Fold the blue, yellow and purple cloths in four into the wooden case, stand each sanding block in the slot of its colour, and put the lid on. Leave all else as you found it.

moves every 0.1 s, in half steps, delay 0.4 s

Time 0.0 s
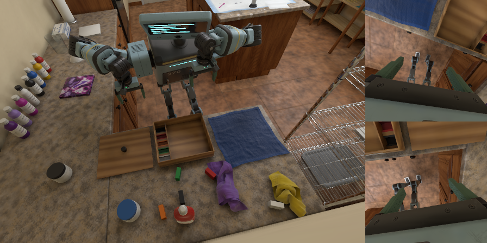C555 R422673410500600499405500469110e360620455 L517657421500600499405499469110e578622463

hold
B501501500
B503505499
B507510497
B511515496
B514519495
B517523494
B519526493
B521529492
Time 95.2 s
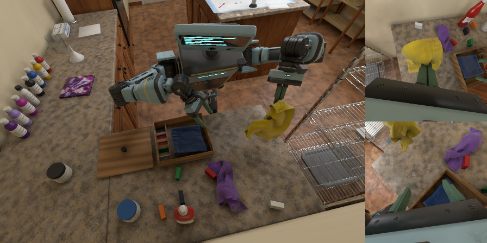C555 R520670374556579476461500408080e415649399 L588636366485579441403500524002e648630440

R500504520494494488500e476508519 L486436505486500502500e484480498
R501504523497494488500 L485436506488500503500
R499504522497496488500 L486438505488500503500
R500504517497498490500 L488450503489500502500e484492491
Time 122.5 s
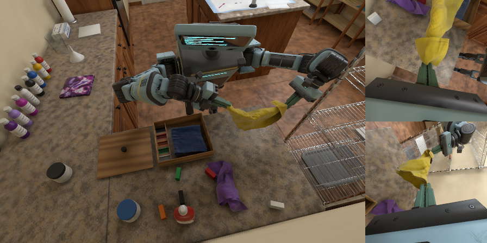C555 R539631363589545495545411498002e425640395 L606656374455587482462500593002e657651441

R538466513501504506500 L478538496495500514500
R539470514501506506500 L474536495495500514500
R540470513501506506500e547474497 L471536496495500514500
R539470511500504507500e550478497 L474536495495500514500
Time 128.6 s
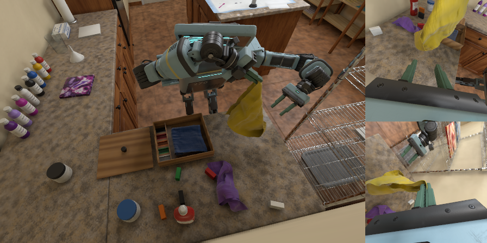C555 R563609371581557488557418492002e455619394 L603669380428557460451500587046e670669466

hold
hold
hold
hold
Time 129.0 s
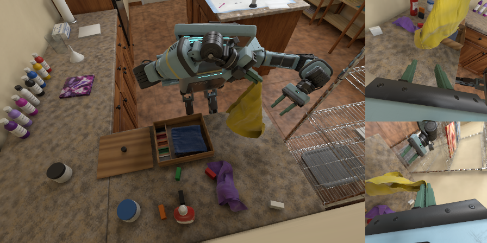C555 R563609370581557488557418492002e455619394 L603669380428557460451500587046e670669466

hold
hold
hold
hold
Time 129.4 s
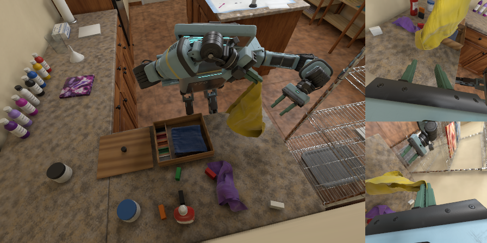C555 R563609370581557488557418492002e455619394 L603669380428557460451500587046e670669466

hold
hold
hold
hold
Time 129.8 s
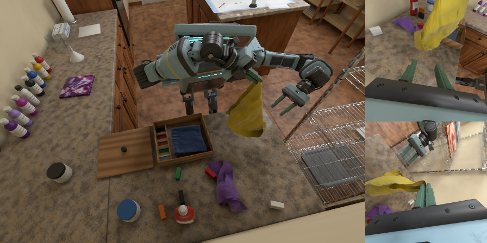C555 R563609370581557488557418492002e455619394 L603669380428557460451500587046e670669466

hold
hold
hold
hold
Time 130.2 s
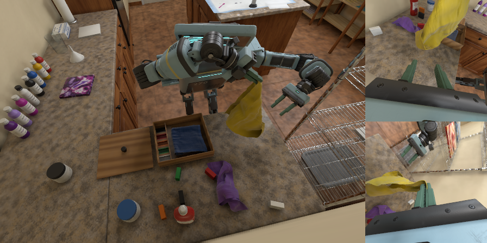C555 R563609370581557488557418492002e455619394 L603669380428557460451500587046e670669466

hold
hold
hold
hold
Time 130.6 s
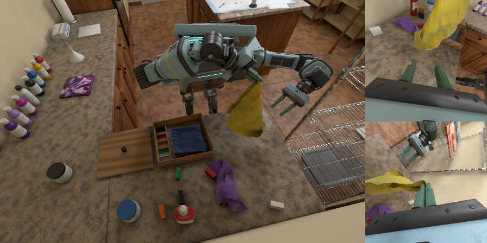C555 R563609370581557488557418492002e455619394 L603669380428557460451500587046e670669466

R498500499506506499500
R500500497511510498500e503500500
R498500496517514497500e505508494
R499500494521518498500
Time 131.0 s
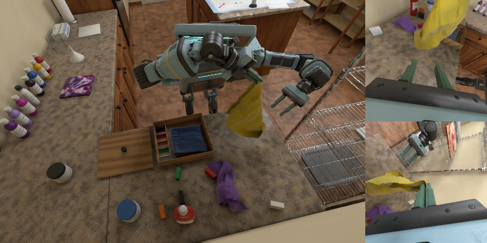C555 R563609370581557488557418492002e455619394 L603669380428557460451500587046e670669466

R499500494524520498500
R499500494525520496500
R499498494525520496500
R498500493525520496500
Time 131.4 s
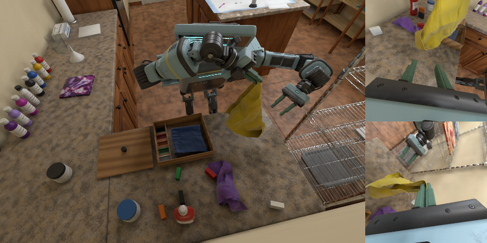C555 R563609370581557487555418482002e455620394 L603669380428557460451500587046e670669466

R498502493522520497500e504506495
R498500493522520497500
R499500494525520496500
R498500496525520496500
